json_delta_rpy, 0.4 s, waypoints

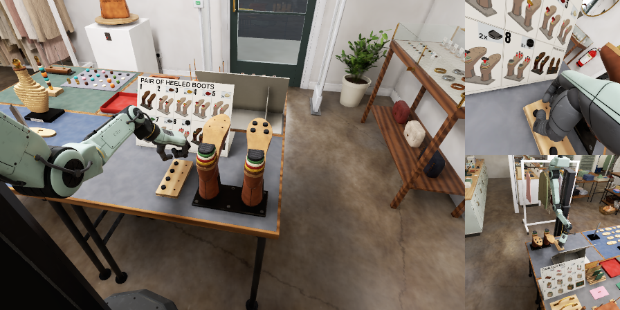R 18 586 47, 0 0 -100, 67 74 0, 9, tips 22 36 129, 23 77 131, 8 52 90, -13 49 79. Base. Camera 500 -42 714, -27 71 -65, 93 36 1

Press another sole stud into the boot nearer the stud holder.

{"arm": {"position": {"x": 0.1, "y": -0.7, "z": -27.5}, "rotation": {"roll": -0.5, "pitch": 0.2, "yaw": 0.3}, "thumb": {"thumb_x": 0.0, "thumb_y": -0.9, "thumb_z": 0.1}, "index": {"index_x": 0.0, "index_y": -0.8, "index_z": 0.4}, "middle": {"middle_x": 0.0, "middle_y": 0.1, "middle_z": 0.2}, "ring": {"ring_x": 0.0, "ring_y": 0.0, "ring_z": 0.1}}, "base": {"forward": -0.1, "left": 0.0, "turn_left": 0.0}}
